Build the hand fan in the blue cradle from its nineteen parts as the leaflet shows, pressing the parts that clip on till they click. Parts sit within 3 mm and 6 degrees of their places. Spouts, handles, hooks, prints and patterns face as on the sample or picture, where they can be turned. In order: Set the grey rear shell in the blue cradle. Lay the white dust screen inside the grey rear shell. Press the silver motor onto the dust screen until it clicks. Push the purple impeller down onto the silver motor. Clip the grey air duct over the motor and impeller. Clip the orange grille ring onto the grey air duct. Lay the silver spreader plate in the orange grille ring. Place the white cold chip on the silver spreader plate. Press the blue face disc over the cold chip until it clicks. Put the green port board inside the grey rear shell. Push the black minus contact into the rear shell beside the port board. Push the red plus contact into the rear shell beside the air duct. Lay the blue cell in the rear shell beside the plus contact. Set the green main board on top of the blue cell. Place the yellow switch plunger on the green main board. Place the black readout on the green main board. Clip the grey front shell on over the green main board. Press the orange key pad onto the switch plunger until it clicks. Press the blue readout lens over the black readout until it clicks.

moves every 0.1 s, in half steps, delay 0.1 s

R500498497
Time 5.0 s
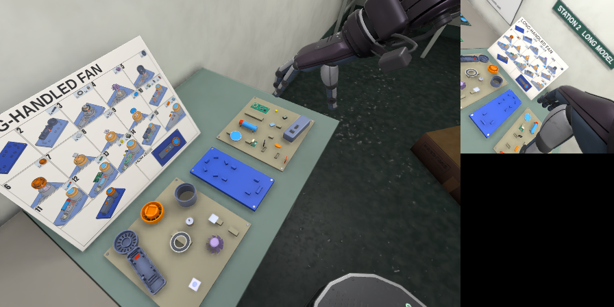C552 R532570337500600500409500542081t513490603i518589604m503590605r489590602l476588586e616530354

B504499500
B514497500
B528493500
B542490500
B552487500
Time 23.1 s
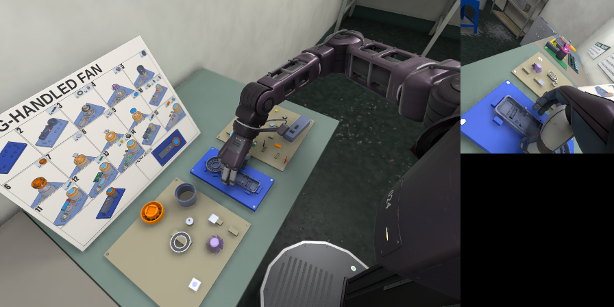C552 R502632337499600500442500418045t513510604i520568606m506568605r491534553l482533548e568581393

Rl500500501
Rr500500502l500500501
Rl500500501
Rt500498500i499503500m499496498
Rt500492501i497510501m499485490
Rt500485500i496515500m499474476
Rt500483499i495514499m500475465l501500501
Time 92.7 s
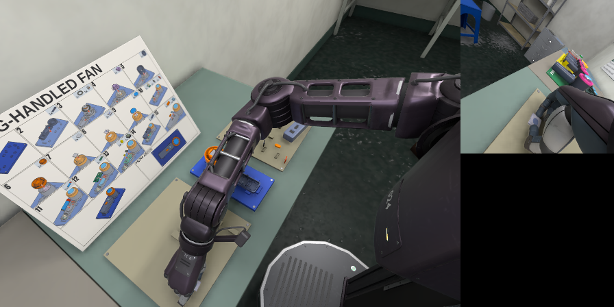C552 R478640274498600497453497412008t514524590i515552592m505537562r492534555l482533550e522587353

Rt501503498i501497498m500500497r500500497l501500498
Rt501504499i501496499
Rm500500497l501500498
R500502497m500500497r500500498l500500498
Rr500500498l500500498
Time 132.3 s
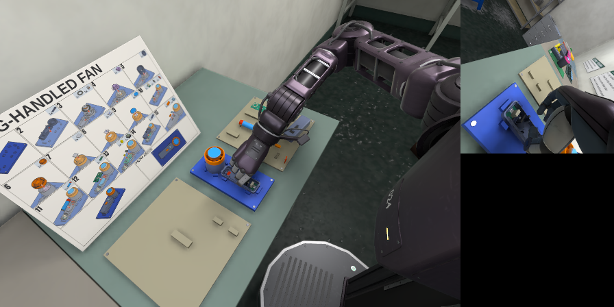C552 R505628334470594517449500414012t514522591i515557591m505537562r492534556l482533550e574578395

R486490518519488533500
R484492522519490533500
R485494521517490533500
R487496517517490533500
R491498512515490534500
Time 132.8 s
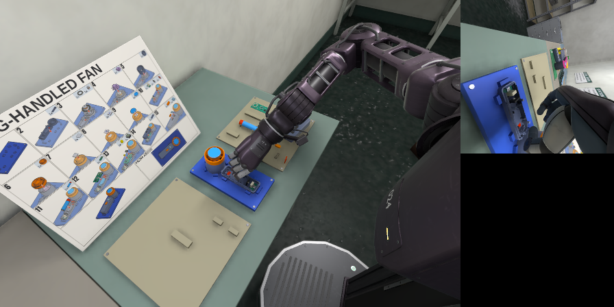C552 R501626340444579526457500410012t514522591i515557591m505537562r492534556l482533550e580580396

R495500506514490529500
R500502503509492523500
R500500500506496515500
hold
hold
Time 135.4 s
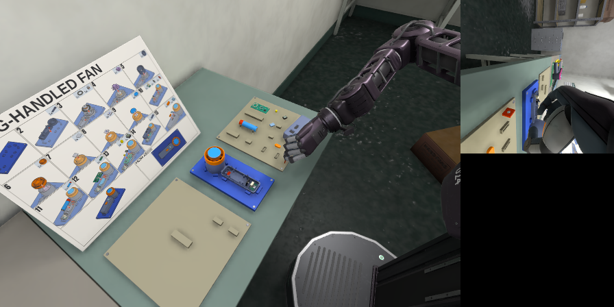C552 R534628351430566528462499407012t514522591i515557591m505537562r492534556l482533550e619585405

R502546499
R502536499
R500522500
R499510498
hold
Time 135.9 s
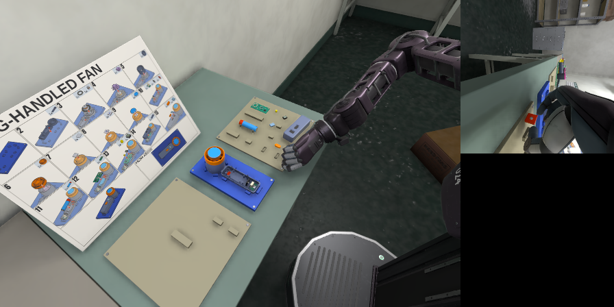C552 R534636352430566529461499408012t514522591i515557591m505537562r492534556l482533550e619589404

R500500497502500499500
hold
hold
R499498498
Rt500505500i500496501
hold
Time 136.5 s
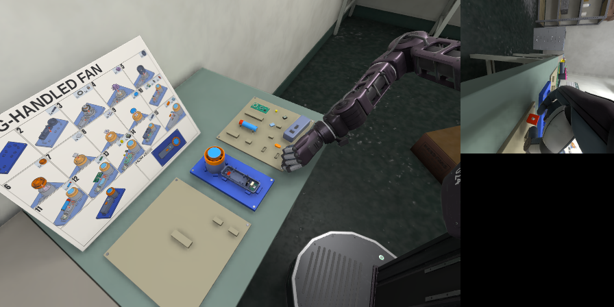C552 R534637352431566529461500408011t514523591i515556592m505537562r492534556l482533550e619589404

Ri500495500
Ri500494500
Ri501494500
Rt500499499i500498499r500500499
Rt501504497i501494496m500500498r500500498l500501498
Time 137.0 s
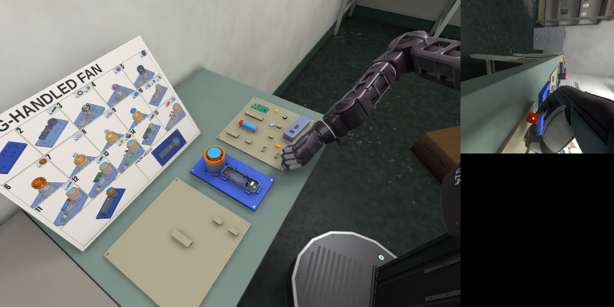C552 R534636352431566529461500408004t514527591i515549592m505537562r492534556l482533550e619589404

Rt501508496i501492495m500500497r500500497l500500498
Rt500503501i500496501m500500501r500500501l500500501
Rt500502502i500498502m500500502
Rt500501502i500499502
Rt500503500
Rt500504500
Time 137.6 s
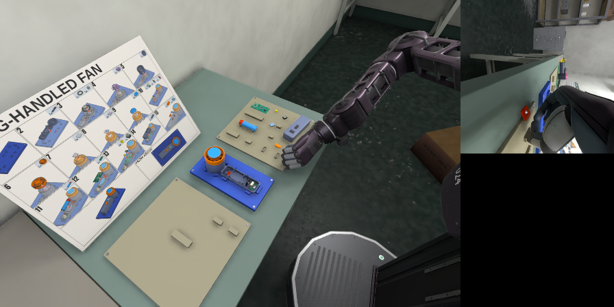C552 R534636352431566529461500408000t515532591i516543592m505536562r492534556l482533550e619589404

Rt500505500
Rt500502499i500497499r500500499l500500499
Rt500502498i500496498m500500498r500500498l500500498
Ri501496498m500500497r500500497
Rm500500498r500500498
R502492499499500498500t500499499i500502499
R503486498496502495500t500492500i499510500m500500502r500500501l501500501
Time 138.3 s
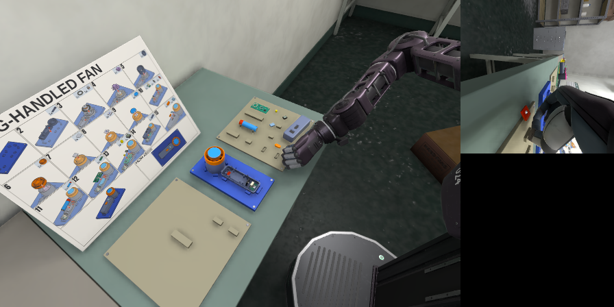C552 R534636352431566529461500408000t514533590i516542592m505537560r492534553l482533548e619589404

R505486496491506484500t500489501i498514500r500500502
R505490496487508475500t500489502i498512501
R503492498483510470500t500494501i499507500m500500501l500500501
R503494498481510467500t500497500
R506496498481510467500t500499499
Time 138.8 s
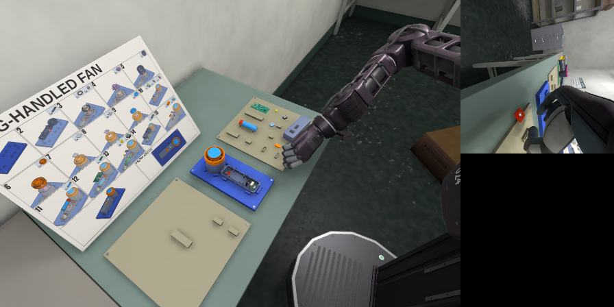C552 R535634351444579526456498410013t514521591i514557592m505537562r492534555l482533550e615583405

R506496498481510467500
R506498498479512468500
R506496498479510471500
R506496498482508476500
R503498498487506482500
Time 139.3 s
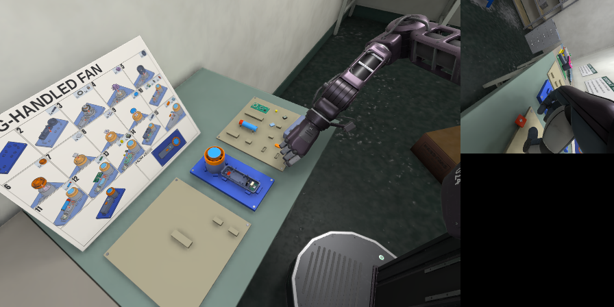C552 R538634351469594514447495415014t514521590i514558591m505536562r492534555l482533550e612578406

R500500497493504490500
R500500497
hold
R502498499500500500500
hold
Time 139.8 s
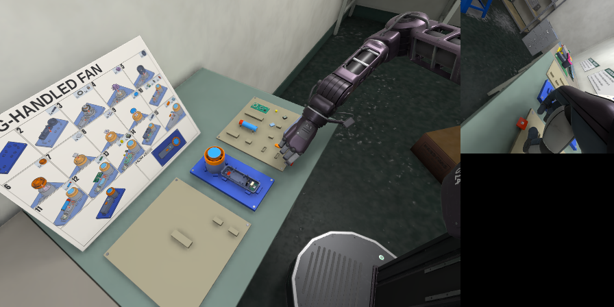C552 R538634351475596510445495417014t514521590i514558591m505536562r492534555l482533550e611578406

hold
R500502497505500506500t500501500i500499500
R500504497509500513500
R502508496515498521500
R505508496519498526500
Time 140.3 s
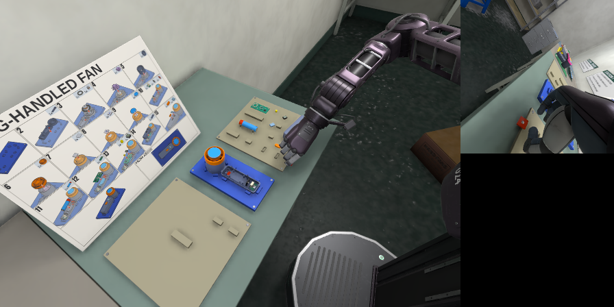C552 R538635351468594515446495416013t514522590i514557591m505536562r492534555l482533550e612579406

R505510496520498530500
R505508496520498530500
R502510496520498530500
R502510496518498529500
R502512496514500522500
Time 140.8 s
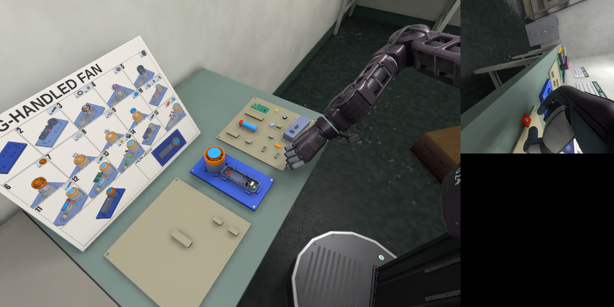C552 R538637351446579529448496414012t514522590i514557591m505536562r492534555l482533550e618587405

R503516498511500515500e511518495
R500518497
R499518498
R499512498
hold
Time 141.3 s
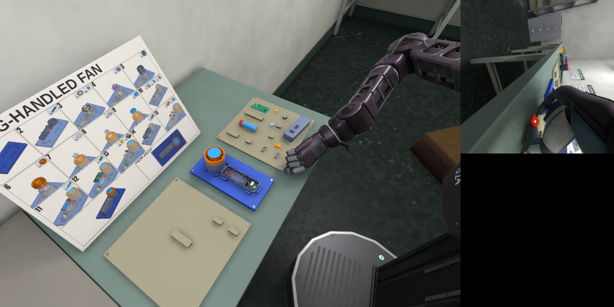C552 R538640351441574532449496414012t514522590i514557591m505536562r492534555l482533550e619590404

hold
Rt501504500i500495500
hold
Ri501495500
Rt501502501i501495500
Ri501495500
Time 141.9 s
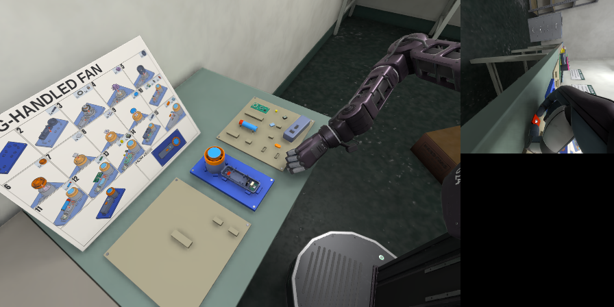C552 R539640351441574532449497414006t514526590i515552592m505536562r492534555l482533550e619590404

Ri499500500
Rt500500499i500498498
Rt500502498i500497497m500500498r500500498l500500498
Ri501496498m500500497
Rt501503499r500500497
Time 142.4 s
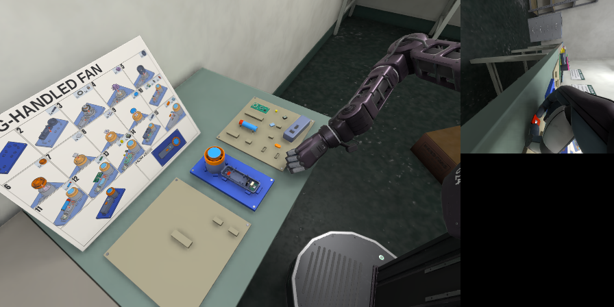C552 R538640351441574532449497414005t514526589i515550591m505537561r492534554l482533549e619590404

Rt501504499i501495499m500500497l501500498
Rr500500498
Rm500500497r500500498l501500498
hold
R500498500m500500497r500500498l500500498
R500492500
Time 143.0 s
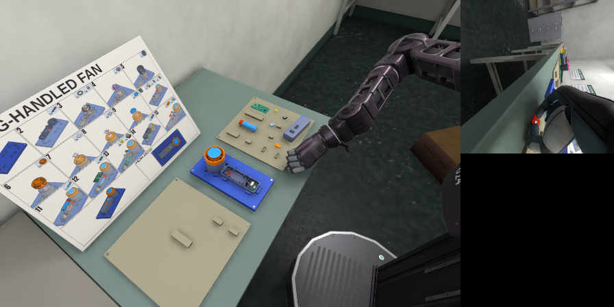C552 R538640351441574532449496414005t515526590i515550592m505537556r492533550l483533546e620590404

R500488497500498500500
R500486497499494498500t500505498i500495498m500501498r499501498l500501499
R500488497496484495500
R498488501495474489500
R497488502492468486500
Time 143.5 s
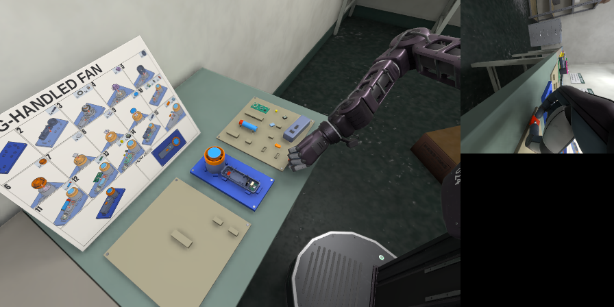C552 R539637351441577525457496410005t514526590i515549592m505538553r491534548l482534544e619585405

R494488502494464485500t500506498i501494497r500501499l500501499
R496488501494466485500
R494490499495470486500
R496494501496476488500
R492496503499478488500e460450497
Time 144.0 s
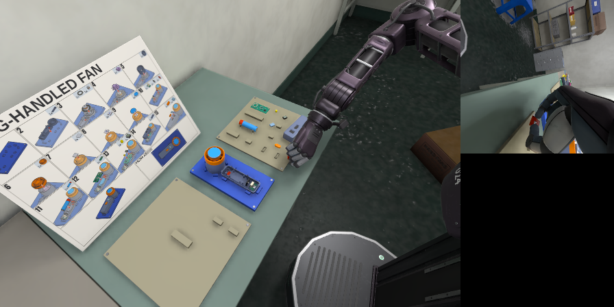C552 R538635351446584506482495402005t514526591i515549592m505538553r492535547l482535543e609567407

R490496503499474486500
R490496500500466483500
R488494497499460481500
R488496497500460483500
R485498496500462483500
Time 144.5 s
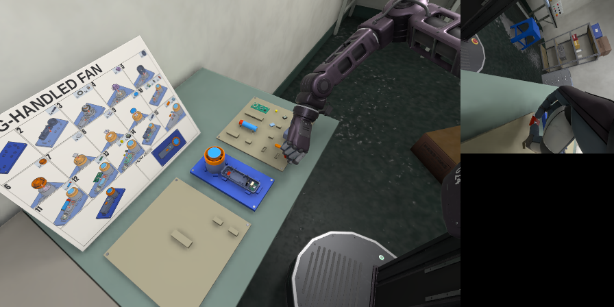C552 R535635351458591493509496400005t514526591i515549592m505538553r492535547l482535543e602568405

R485500496503464483500
R483498497503464483500
R484500499505464484500e437500474
R484500499505464484500e437494472
R485500496508462484500
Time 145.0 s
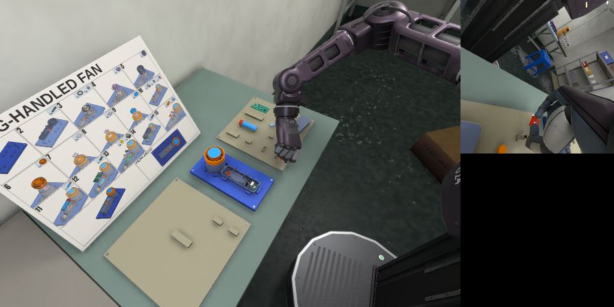C552 R532635351475596484538495408005t514526591i515549592m505538553r492535547l482535543e588569400

R485500496508462484500e433492462
R485500496509462486500e432490458
R483500497512464486500
R486502495512464486500e437492452
R489504495512464486500e438480446
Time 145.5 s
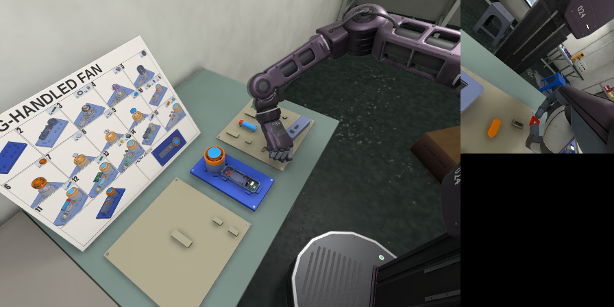C552 R528635351493599487565495424005t514526591i515549592m505538553r492535547l482535543e572568390

R490506497510468490500
R490510497508480494500
R493518498505490496500e468486466
R497518500e479494478
R499516498
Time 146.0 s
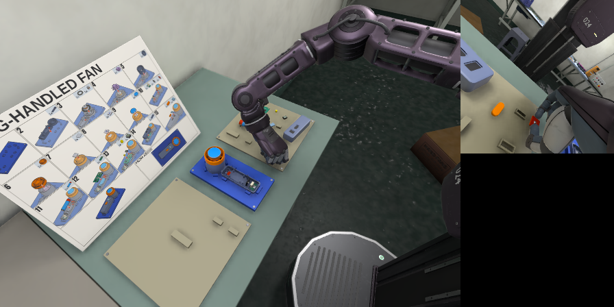C552 R527638351500600491576494435005t514526591i515549592m505538553r492535547l482535543e562564380

hold
hold
hold
Rt501506498i501495498r500501500
Rt500502499i500498499
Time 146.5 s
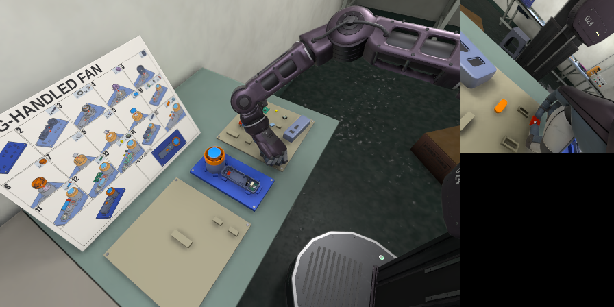C552 R527639351500600491576494435005t514526590i515549592m505538553r492535547l482535543e562564380

Rt500499500i500501500r500499500
Rt500496500i500503500r500499500
Rt499494501i499506500
Rt500496500i499507500m500499504r500500503l500499501
Rt500499500m500499506r500499503l500498505
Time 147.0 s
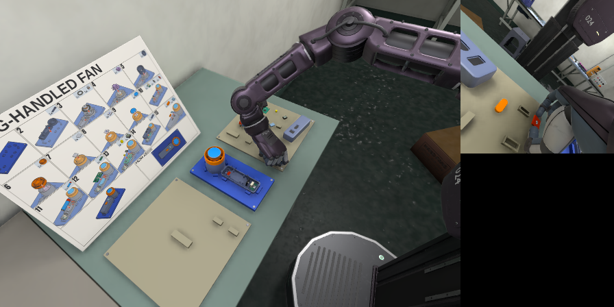C552 R527640351500600491576494435012t513521590i514555592m505537554r492535548l482535543e562564380

Rt501501500i500502500m500499506r500499506l500499504
R502496499m500500505
R502488499500504500500m500500504l501500501
R502478499502512499500r500500502l501500501
R500480497503524498500l500500501
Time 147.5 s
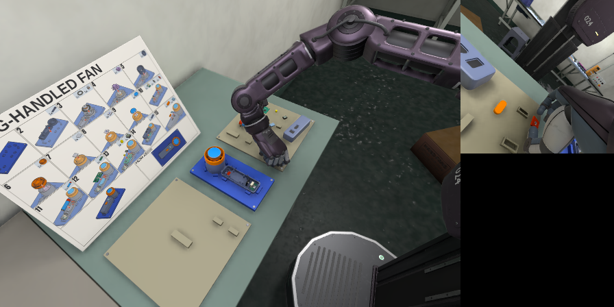C552 R527638351500600492574494433012t514522590i514557592m505536562r492533554l482533548e563563381

R500490497503534498500l500500501
R500496497503538498500r500500501l500500501
R502496499503540498500l500500501e527508530
R500496497502542496500l500500501
R502498499502542496500e532512531
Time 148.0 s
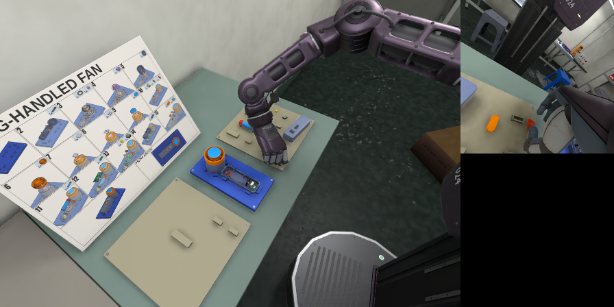C552 R527636351500600494549495413012t514522590i514557592m505536562r492533555l482533549e569563387

R500498497502542496500
R500496497502540496500e530512528
R500496497502542496500
R502498499499540496500
R500496500499540496500
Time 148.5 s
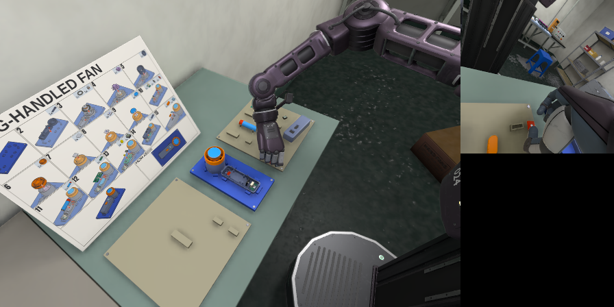C552 R527636351502600495516495401012t514522590i514557592m505536562r492533555l482533550e576564393

R500496500499540496500
R500496500502542496500
R502498499500542497500
R500498497499542496500e533506521
R502496499499540496500
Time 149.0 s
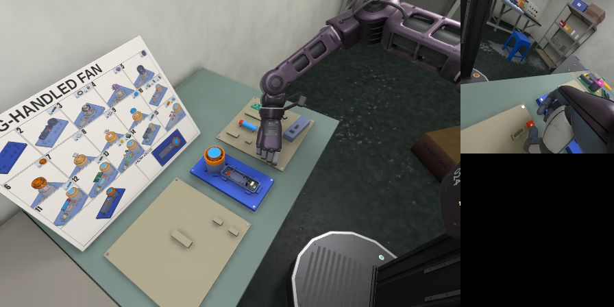C552 R527635351504600494480495402012t514522590i514557592m505536562r492533555l482533550e582563397

R500496500499540496500
R502496499498540497500
R502496499498542497500
R502496499498542497500e520490510
R500496500498540497500
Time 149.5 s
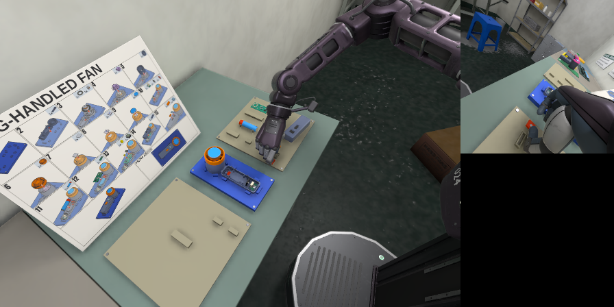C552 R527634351505599491447495415012t514522590i514557592m505536562r492533555l482533550e588561400

R500496500498540497500
R502498499498542497500e508472501
R502498499496542495500e508476501
R502498499496542495500e499472496
R500498500498540497500e489454488
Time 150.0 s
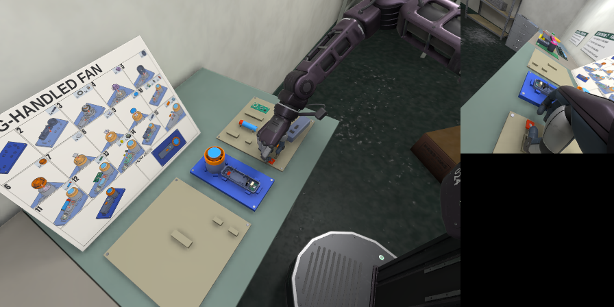C552 R527634352504599486421495439012t514522590i514557592m505536562r492533555l482533550e590555401

R500498497499534498500e471438474
R504498495496524498500
R504498495496520498500e508500504
R503500498496522498500
R500500500499530498500
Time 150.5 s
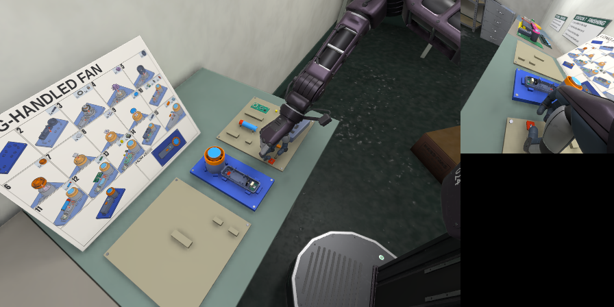C552 R527634351502599483409495458012t514522590i514557592m505536562r492533555l482533550e589551399

R498498501497536500500
R498498501494540499500
R498498501490540500500
R500500500487540499500
R503500500487540499500
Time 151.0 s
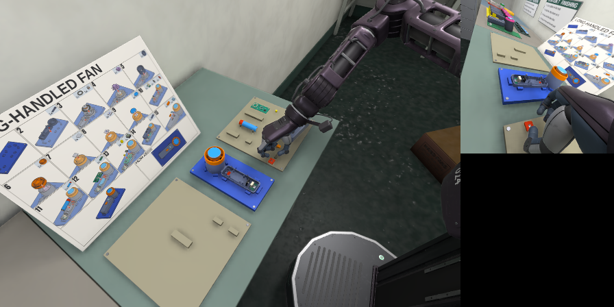C552 R527634352497597477401494489012t514522590i514557592m505536562r492533555l482533550e598566404

R503500500487540499500
R502500499488540501500
R502500499487540502500
R503500498488538504500
R503502498488540504500
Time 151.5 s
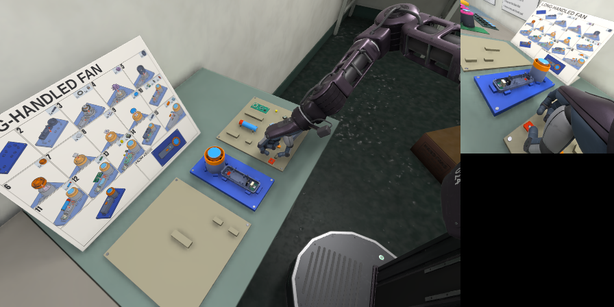C552 R527634352487594469403494523012t514522590i514557592m505536562r492533555l482533550e602575405

R503502498488538504500e503522498
R502500496491534504500
R500500497494526505500
R500500497494522505500
R502500499494520505500
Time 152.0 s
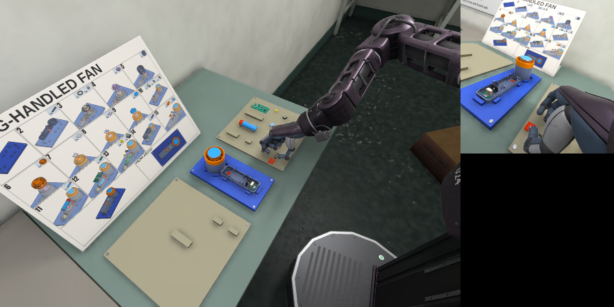C552 R527634352475591467413494549012t514522590i514557592m505536562r492533555l482533550e602580404

R503500498495520504500
R503500498495520504500
R500500497495522504500
R500500497495520504500
R500500497497514502500
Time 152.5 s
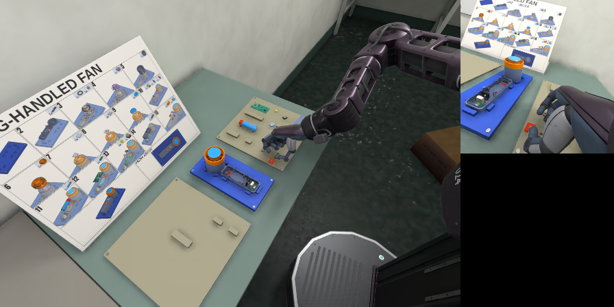C552 R527634352466588468423494563012t514522590i514557592m505536562r492533555l482533550e602584403

hold
hold
R499508498500494500500
R499516498500490500500
R499524498500490500500
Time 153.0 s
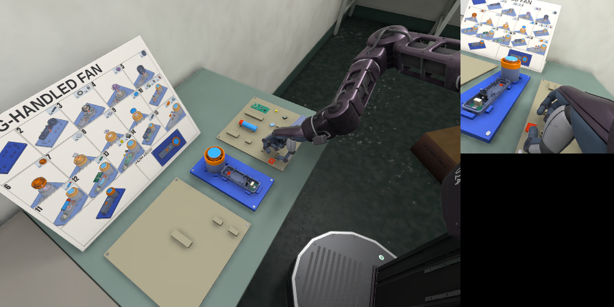C552 R527635352466588467423494563012t514522590i514557592m505536562r492533555l482533550e602585403

R499524498
R499522498
R499516498
hold
hold
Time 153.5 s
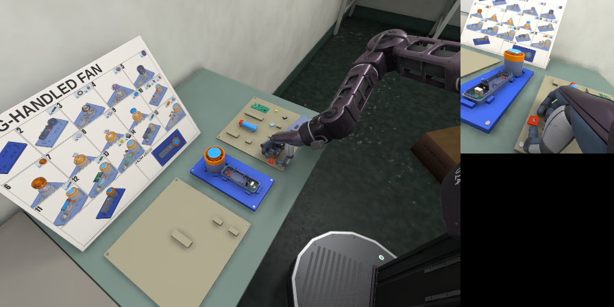C552 R527639352467588466421494561012t515522590i514557592m505536562r492533555l482533550e603587402

hold
Rt500505501i501495500
hold
Ri500495500
Rt499502500i500495500
Ri500495500
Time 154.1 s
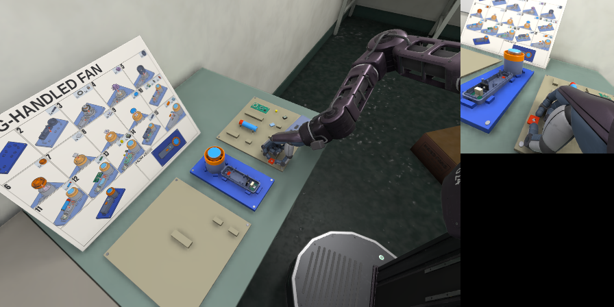C552 R527640352467588466421494561005t516527591i515551592m505536562r492533555l482533550e603587402

Rt499498499i500499499
Rt500501499i501498498m500500499r500501499l501500499
Rt500502499i501498498m500500497r500500498l501500498
Rt500503499i501496499r500500497
Rt499502500i500497500m500500497l500500498
